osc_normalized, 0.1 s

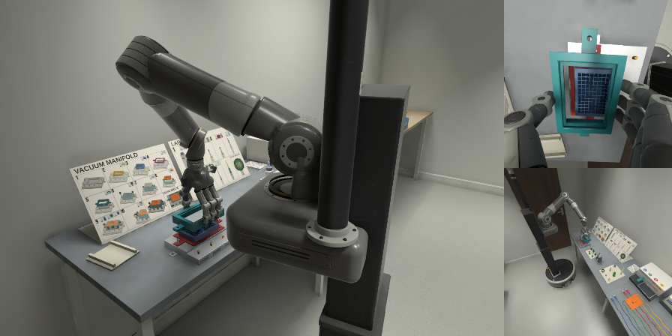R 504 -218 906, 0 0 -100, -98 20 0, 107, tips 0 -69 176, 30 61 178, 0 61 178, -30 61 178. Base. Camera -165 668 1467, 42 -84 -34, -89 -45 -1

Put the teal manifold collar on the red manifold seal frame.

[-0.016, 0.030, -0.020, 0.002, 0.001, 0.010, -0.20, 0.000, 0.000, 0.000, 0.000, 0.000, 0.000, 0.000, 0.000, 0.000, 0.000, 0.000, 0.000, 0.000, 0.000, 0.000]
